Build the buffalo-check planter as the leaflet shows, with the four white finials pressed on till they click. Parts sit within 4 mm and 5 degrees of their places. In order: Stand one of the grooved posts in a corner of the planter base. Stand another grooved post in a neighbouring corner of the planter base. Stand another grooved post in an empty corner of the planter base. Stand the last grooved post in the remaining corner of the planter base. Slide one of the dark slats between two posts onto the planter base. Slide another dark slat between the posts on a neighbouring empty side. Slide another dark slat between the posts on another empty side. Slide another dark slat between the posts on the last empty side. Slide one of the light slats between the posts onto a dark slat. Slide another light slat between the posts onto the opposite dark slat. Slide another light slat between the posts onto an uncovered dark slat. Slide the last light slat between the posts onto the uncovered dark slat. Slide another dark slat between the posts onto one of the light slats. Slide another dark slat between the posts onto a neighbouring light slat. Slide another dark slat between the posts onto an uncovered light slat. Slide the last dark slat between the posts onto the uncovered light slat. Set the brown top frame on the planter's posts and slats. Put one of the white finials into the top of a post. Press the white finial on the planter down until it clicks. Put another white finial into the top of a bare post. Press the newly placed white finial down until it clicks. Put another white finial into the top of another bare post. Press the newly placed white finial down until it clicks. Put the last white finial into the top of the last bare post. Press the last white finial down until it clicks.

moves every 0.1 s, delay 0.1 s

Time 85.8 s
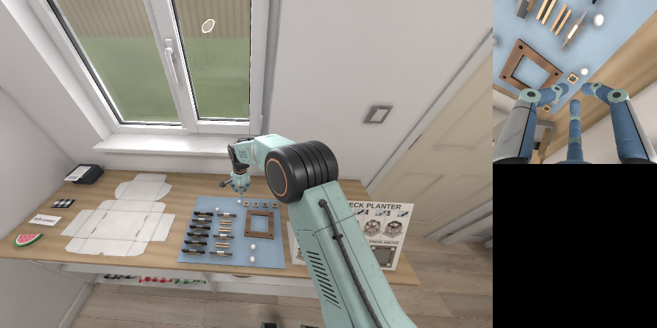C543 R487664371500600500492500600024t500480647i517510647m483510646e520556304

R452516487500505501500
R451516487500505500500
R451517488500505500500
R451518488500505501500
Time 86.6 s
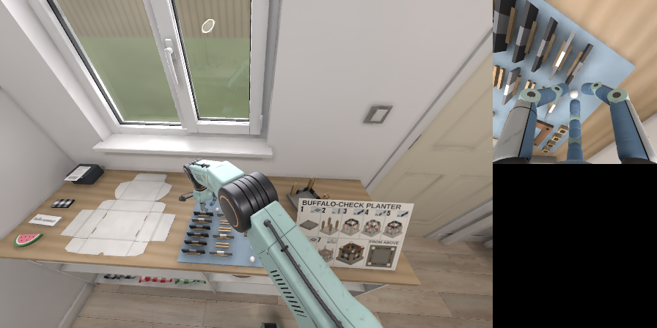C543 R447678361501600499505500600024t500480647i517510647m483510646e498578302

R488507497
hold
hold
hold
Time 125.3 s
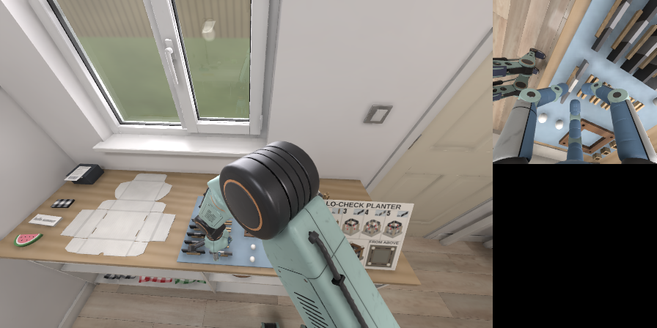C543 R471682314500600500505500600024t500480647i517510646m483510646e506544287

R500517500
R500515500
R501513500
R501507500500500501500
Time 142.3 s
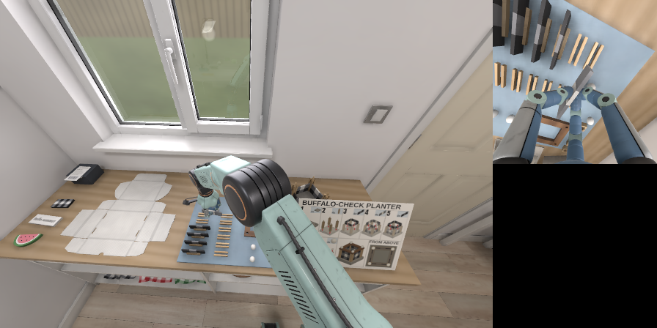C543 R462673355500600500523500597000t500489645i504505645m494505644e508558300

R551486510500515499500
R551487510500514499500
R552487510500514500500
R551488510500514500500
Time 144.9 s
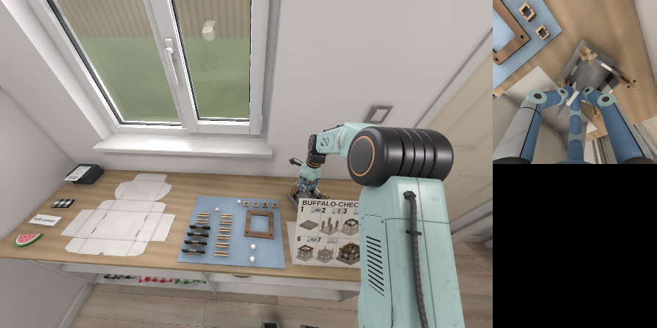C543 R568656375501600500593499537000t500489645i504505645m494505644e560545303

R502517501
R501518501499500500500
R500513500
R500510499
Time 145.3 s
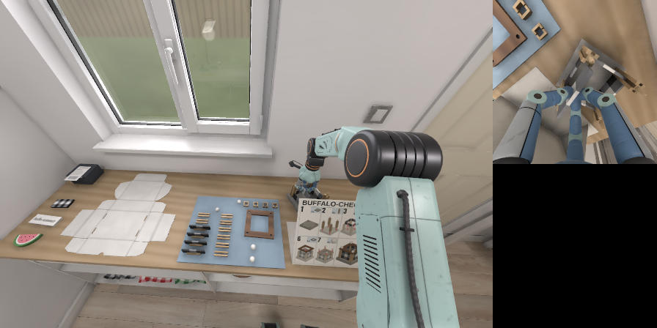C543 R569662375501600498593500537000t500489645i504505645m494505644e560549306

R500510500
R500511500
R500513500
R500520500m536478459
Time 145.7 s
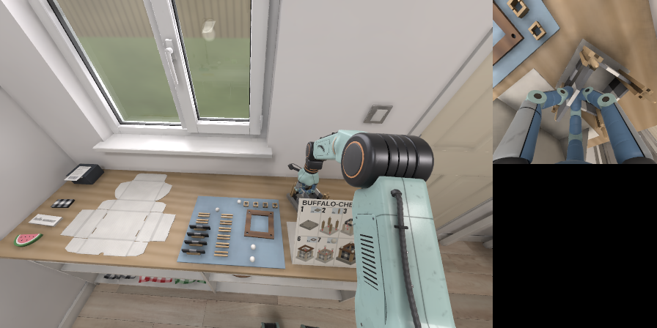C543 R569666375501600498593500537000t500490645i504505645m495505644e560552307

R500525500
R500524500
R501519500
R501518499t500533474
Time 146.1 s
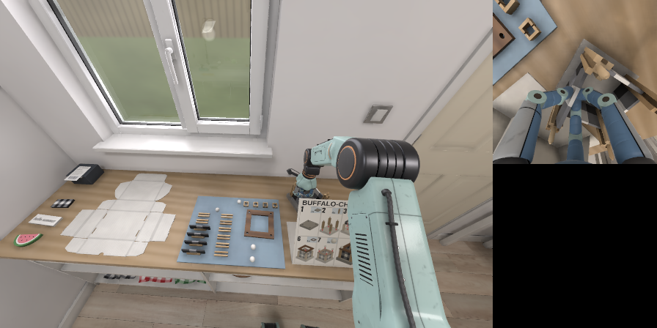C543 R569674376501600499593500537000t500490644i503505645m495505644e561556310

R500517499
hold
hold
hold
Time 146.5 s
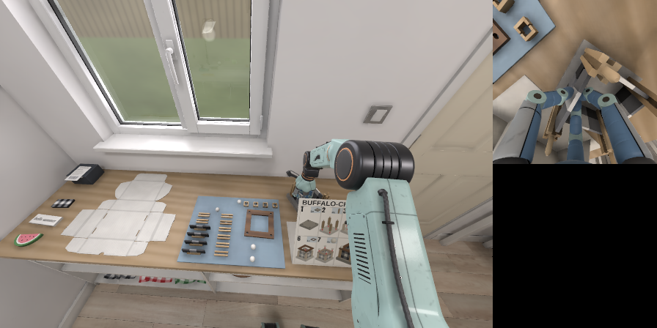C543 R569677376501600499593500537000t500490644i503505645m495505644e561558311

R501502499
R501494499
R500486499
R500476499
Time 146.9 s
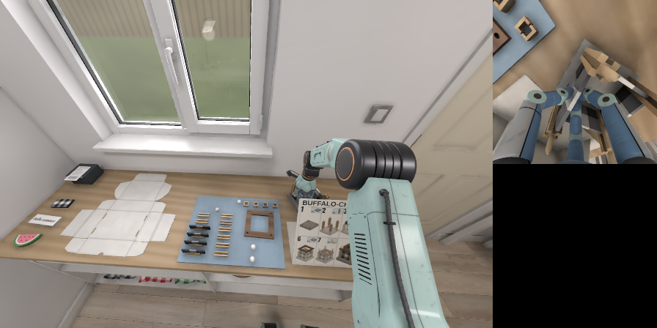C543 R569675375501600498593500537000t500490644i503505645m495505644e561556309

R500471499
R499471500
R499474500
R500478500
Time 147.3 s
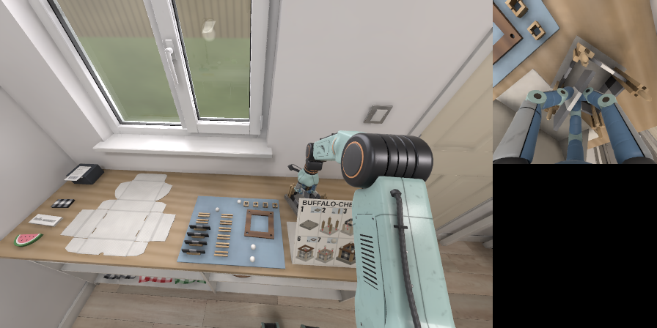C543 R569663376501600499593500537000t500490644i503506645m494505644e560550306

R501479500
R500482499
R500489500
hold
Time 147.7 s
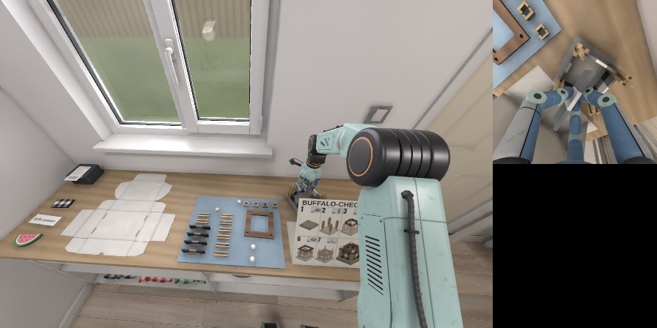C543 R569656376501600499593500537000t500490644i503506645m494505644e560546303

hold
hold
hold
R491499494
R480499489500501500500
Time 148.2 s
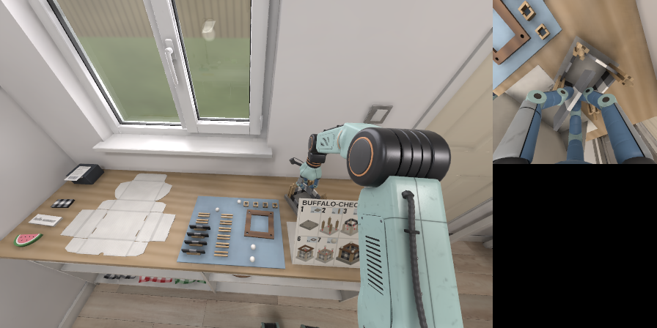C543 R568656375501600499593500537000t500490644i503506645m494505644e559545303

R466498488500503500500
R454497490500505500500
R447497492500506500500
R447499493500506500500
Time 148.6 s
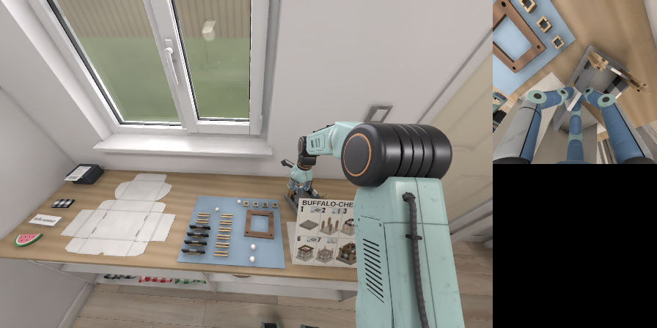C543 R552655371501600499595499532000t500490644i503506645m494505644e551541300

R446500493500506501500
R447500491500506501500
R448501486500507501500
R451503481500507501500
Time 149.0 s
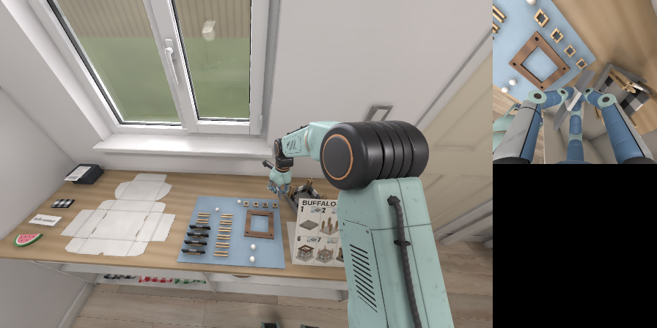C543 R529655367501600499597500523000t500490644i503506645m494505644e541540298

R457505472501506500500
R466509464501506500500
R478512456500506501500
R491515453499506501500
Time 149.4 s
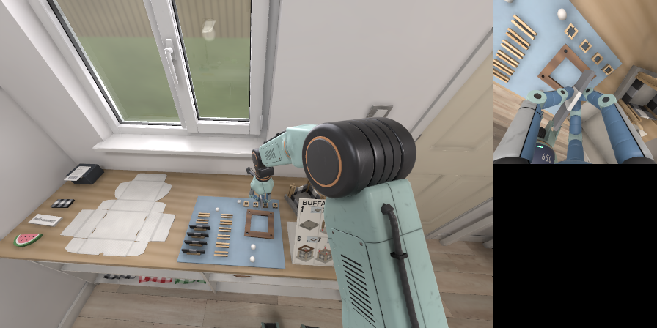C543 R512658353501600500599499513000t500490644i503506645m494505644e534535292

R502518452500506501500
R510521452500506501500
R515523454500506500500
R518526458500507500500
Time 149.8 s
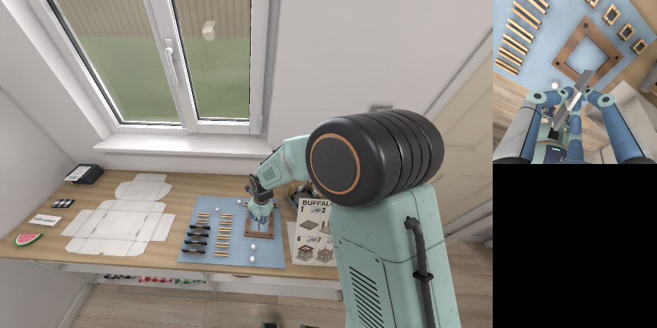C543 R514666333500600500600500504000t500490644i503506645m494505644e534531287

R519531463500506500500
R518534470499505500500
R512531481499504500500
R506526490
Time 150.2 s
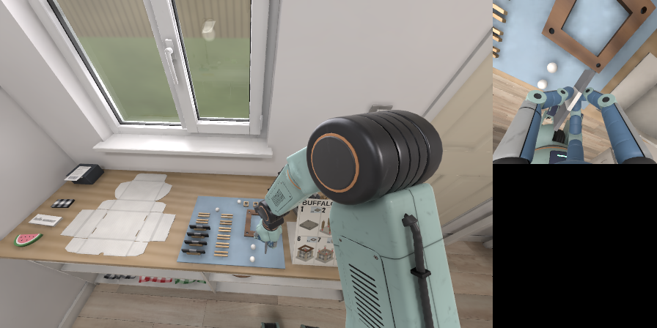C543 R522679318500600500600500495000t500490644i503506645m494505644e534535292

R502515496500500500500
hold
hold
hold
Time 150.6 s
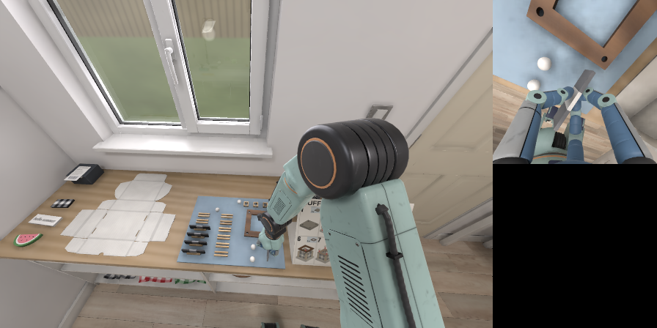C543 R523685316500600500600500495000t500490644i503506645m494505644e534538295

hold
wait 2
R500503500
R500507500
R500508501
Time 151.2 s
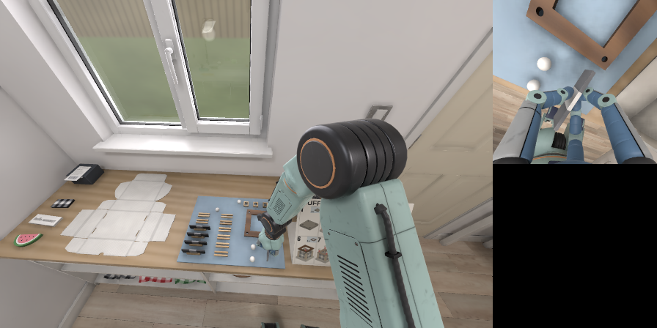C543 R522686316500600500600500495000t500490644i503506645m494505644e533539296

R500508500
R500507500
R500507500
R501507500
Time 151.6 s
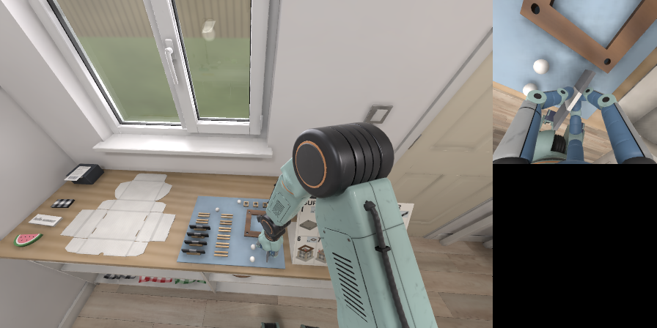C543 R522689316500600500600500495000t500490644i503506645m494505644e533542298

R501506500
R500506500i464475455
R500506500
R500505500
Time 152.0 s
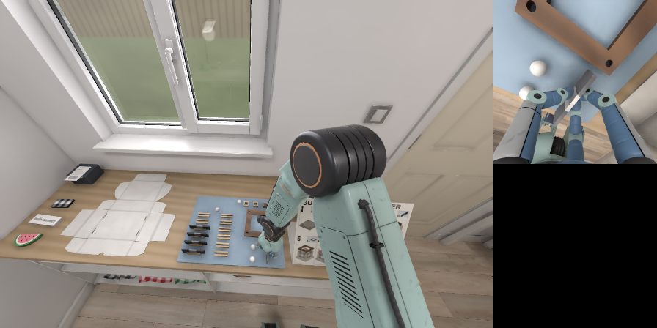C543 R523691316500600500600500495000t500490644i503506645m494505644e532543299

R500504499
R500503499
hold
hold
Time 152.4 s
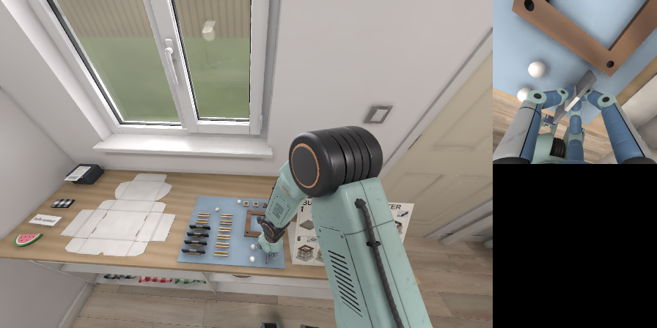C543 R523692316500600500600500495000t500490644i503506645m494505644e532544300

Rt500518489i478485481m522486483
R500502499t500499500i499500500m501500500
Rt500498500i502501500m499501500
Rt500496500i503502500m497502500
Rt500491500i511505499m492504500
